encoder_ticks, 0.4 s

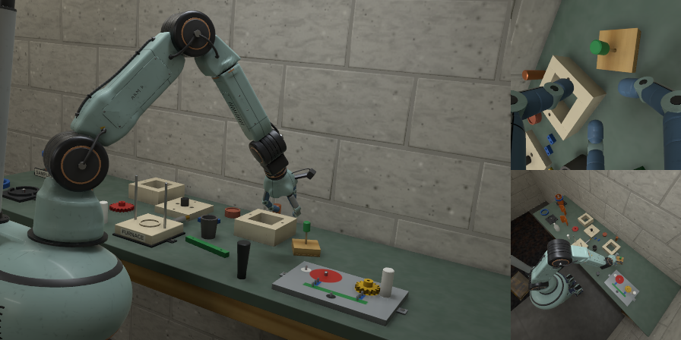R joints 30 30 110 -87 -22 -116, 550 -235 157, 63 2 -78, -78 -1 -63, 52, tips 0 -34 146, 29 17 147, -30 17 147. Torso joints 289. Base. Camera -798 -892 606, 84 49 -23, 51 -86 7
2394,2389,3297,1061,1794,726,52,0,-34,146,29,17,147,-30,17,147,289,0,0,2048

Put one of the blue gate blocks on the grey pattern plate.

2373,2417,3257,942,1672,711,52,0,-34,147,30,16,146,-30,17,146,289,0,0,2048
